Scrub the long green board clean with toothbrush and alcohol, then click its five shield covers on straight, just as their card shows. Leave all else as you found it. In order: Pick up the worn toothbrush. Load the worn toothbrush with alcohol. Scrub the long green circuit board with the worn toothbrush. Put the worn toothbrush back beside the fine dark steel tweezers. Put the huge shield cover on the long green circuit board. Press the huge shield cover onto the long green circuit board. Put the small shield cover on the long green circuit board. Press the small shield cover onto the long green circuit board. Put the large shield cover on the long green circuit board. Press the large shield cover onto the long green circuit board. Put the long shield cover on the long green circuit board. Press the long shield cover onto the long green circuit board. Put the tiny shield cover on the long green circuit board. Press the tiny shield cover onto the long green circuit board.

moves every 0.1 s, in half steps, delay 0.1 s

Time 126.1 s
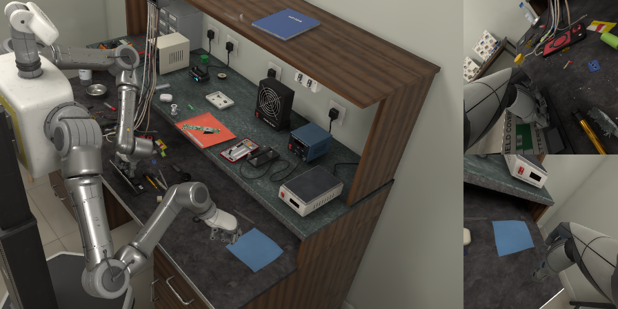C539 R519799507500600500599500490008t517533622i519568624m507547580r489544571e437770445 L421829616488599495562504422009t517467622i518432624m507453579r489456570e416724657

Lm500500497r500500497
Lm500500497r500500497
Lm500500497r500499497
hold
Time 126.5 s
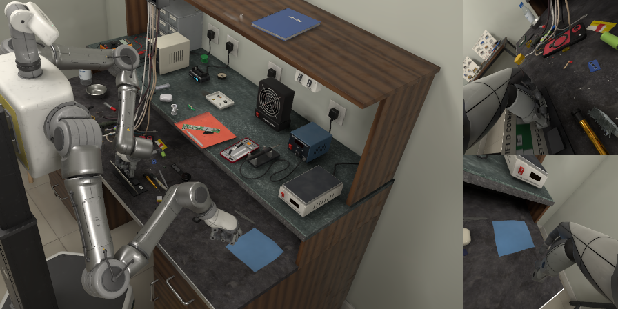C539 R519799507500600500599500490008t517533622i519568624m507547580r489544571e437770445 L421829616488599495562504422009t517467622i518432624m507453574r489456566e416724657

hold
L497496499m500499499r500499499
L497490499
L498478501
L498464501t500497499i500503499r500500501
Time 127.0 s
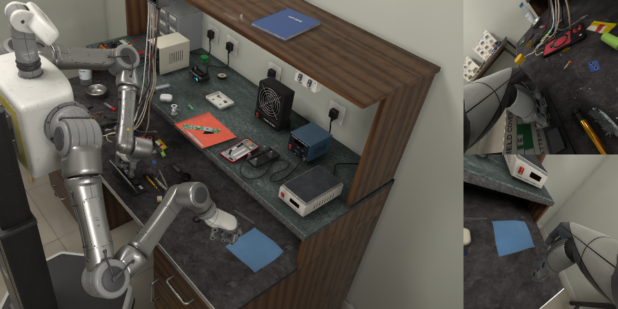C539 R519799507500600500599500490008t517533622i519568624m507547580r489544571e437770445 L421828616488599495562504422009t517467622i518432624m507452572r489455564e416724657

L497446499m500501501
L498430501499496498500
L508424503499476494500
L517428503500454487500
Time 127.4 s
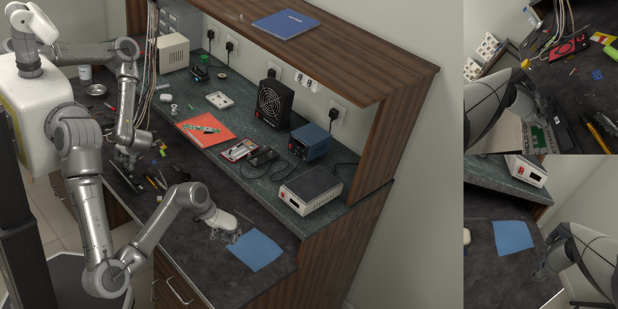C539 R519799507500600500599500490008t517533622i519568624m507547580r489544571e437770445 L421818616489599495563503422009t517467622i518432624m507453573r489455565e416716660

L526446503501436482500
L530464504500428480500t500496499
L529474502497426479500i501504499e467488537
L529476502499426478500m500499499e465486538
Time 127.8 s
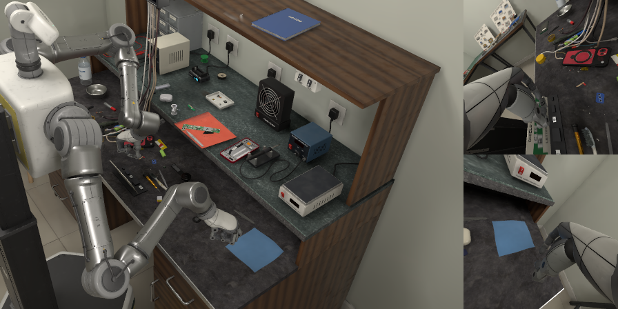C539 R519799507500600500599500490008t517533622i519568624m507547580r489544571e437770445 L427806616504600494589494454009t517467622i518432624m507453573r489455565e411709668

L531474501499426478500r500500499e464488536
L531474501499426478500e465488534
L531474501499426478500
L531476501499426478500
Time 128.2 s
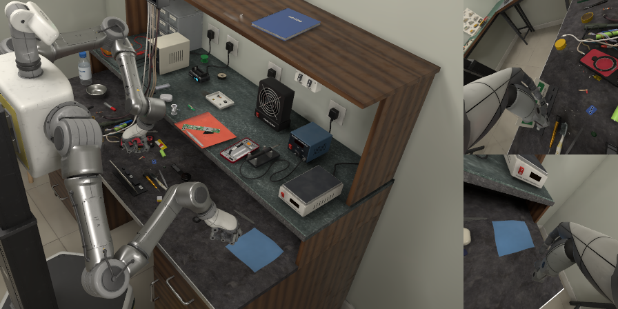C539 R519799507500600500599500490008t517533622i519568624m507547580r489544571e436770445 L435801617521598501598479505009t517467622i518432624m507452572r489455564e404706675

L533474500498424477500
L536472501497424479500
L546468503494426483500
L555466505493426485500
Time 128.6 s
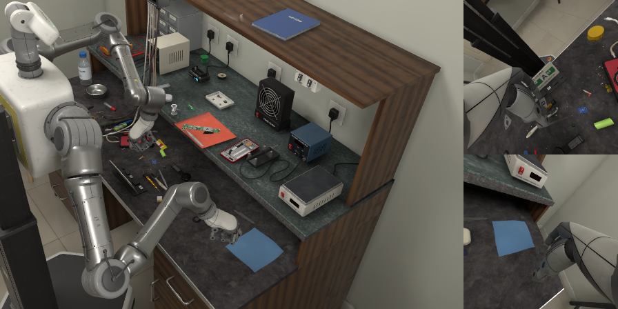C539 R519799507500600500599500490008t517533622i519568624m507547580r489544571e437770445 L443795617531594515576466555009t517467622i518432624m507452572r489455564e397705681

L565462507490424487500
L572456508487424491500e490496507
L576454511485424491500e494490505
L577454513485426491500
